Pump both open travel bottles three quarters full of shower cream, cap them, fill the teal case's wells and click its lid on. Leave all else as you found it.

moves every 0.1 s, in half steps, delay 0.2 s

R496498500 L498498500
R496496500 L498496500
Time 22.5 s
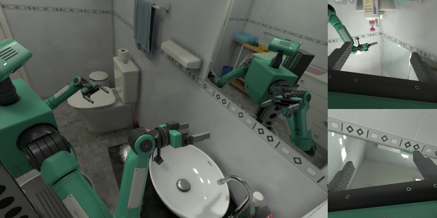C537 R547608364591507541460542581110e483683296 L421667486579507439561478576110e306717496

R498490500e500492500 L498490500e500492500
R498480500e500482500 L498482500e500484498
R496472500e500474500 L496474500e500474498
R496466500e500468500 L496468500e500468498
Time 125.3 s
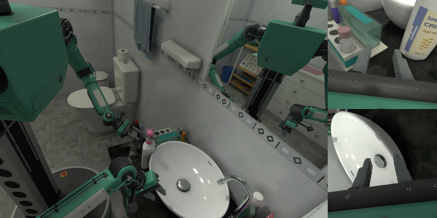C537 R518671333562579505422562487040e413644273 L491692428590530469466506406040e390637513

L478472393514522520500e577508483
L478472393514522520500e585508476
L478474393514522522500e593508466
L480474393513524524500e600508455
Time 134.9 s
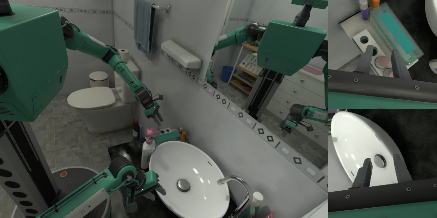C537 R518671333562579505422562487040e412644273 L523681453560577478468498405034e427611528

L604508520499500492500e558502465
L597526513499500494500
L574534509
L546530501500498498500
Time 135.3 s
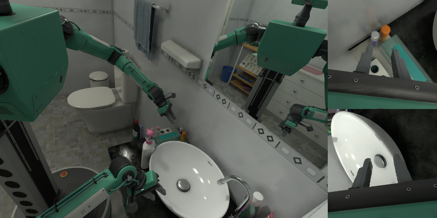C537 R518671333562579505422562487040e412644273 L544680457564573477468499405034e436610524

L520516500
L504504500500500498500
hold
hold
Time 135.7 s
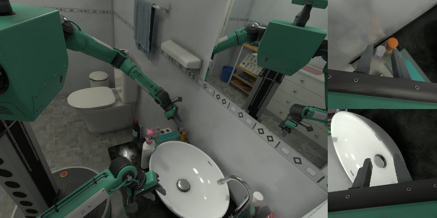C537 R518672333562579505422562487040e412644273 L554685457565572477468499405034e444612517

hold
hold
L507508495500504502497
L515520492500508502500
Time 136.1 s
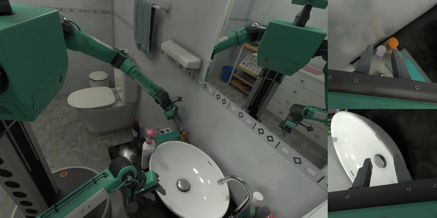C537 R518671333562579505422562487040e412644273 L553685458566572477468499405034e443612517

L521528490
L521530492502502500500
L513530493
L506524497
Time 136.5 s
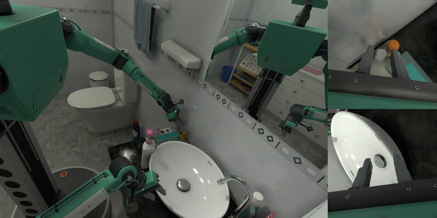C537 R518672333562579505422562487040e412644273 L557690456564572474464498407031e447612514

L500514498500500500500
hold
hold
L498496500500500500486
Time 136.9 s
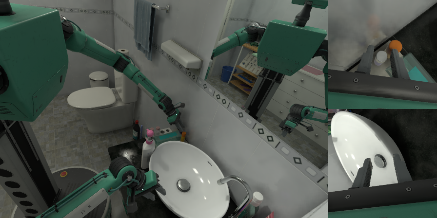C537 R518671333562579505422562487040e412644273 L559694455564573475464499407031e449614511

hold
hold
hold
hold
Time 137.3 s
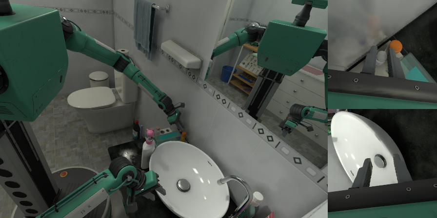C537 R518671333562579505422562487040e412644273 L559694456564573475464499407020e449614511

L498498500500500500496
hold
hold
L498478500
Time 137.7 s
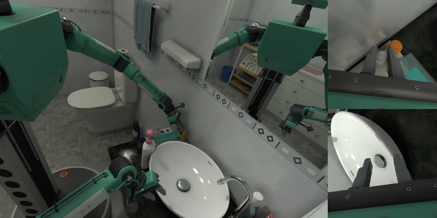C537 R518671333562579505422562487040e412644273 L559694456564573475464499407019e449614511

L498456500
L498438502
L491432507
R498498500 L476436519e483464542
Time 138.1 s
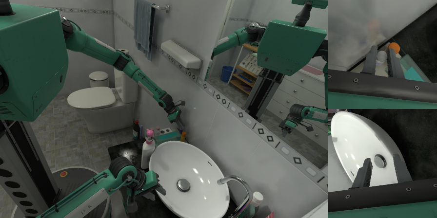C537 R518671333562579505422562487040e412644273 L559689456564573475464499407019e449613512

L456446531e470462551
L438462529498504500500
L430478514498506500500
L430502496498508500500
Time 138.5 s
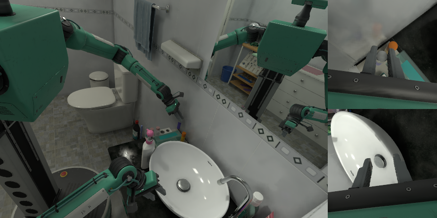C537 R518671333562579505422562487040e412644273 L553677460564573475464499407019e445606521

L438520481498510498500
L460532481
L479534488498504500500
L493522495
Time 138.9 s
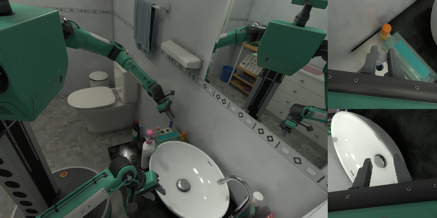C537 R518671333562579505422562487040e412644273 L539678459563572470459498409019e436604528

L496508500
hold
hold
hold
